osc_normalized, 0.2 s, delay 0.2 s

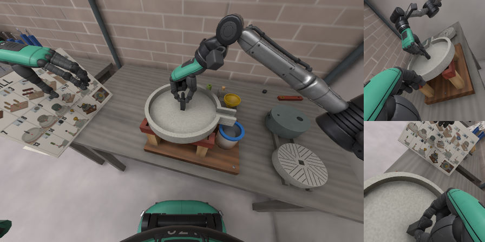R 473 -5 229, -7 -3 -100, 27 96 -5, 3, tips 15 34 124, 16 60 125, 7 45 63, -10 42 56, -22 42 51. L 448 331 289, 2 -26 -97, -9 96 -26, 88, tips 15 5 125, 21 -98 126, 4 -98 125, -13 -99 122, -27 -98 106. Base. Head 0 42. Camera 162 0 513, 61 0 -80, 0 -100 0

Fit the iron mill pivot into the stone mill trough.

[-0.003, 0.000, -0.028, 0.000, 0.000, 0.000, 1.00, 0.000, 0.000, 0.000, 0.000, 0.000, 0.000, 0.000, 0.000, 0.000, 0.000, 0.000, 0.000, 0.000, 0.000, 0.000, 0.000, 0.000, 0.000, 0.000, 0.000, 0.000, -0.82, 0.000, 0.000, 0.000, 0.000, 0.000, 0.000, 0.000, 0.000, 0.000, 0.000, 0.000, 0.000, 0.000, 0.000, 0.000, 0.000, 0.000, 0.000, 0.000, 0.000]
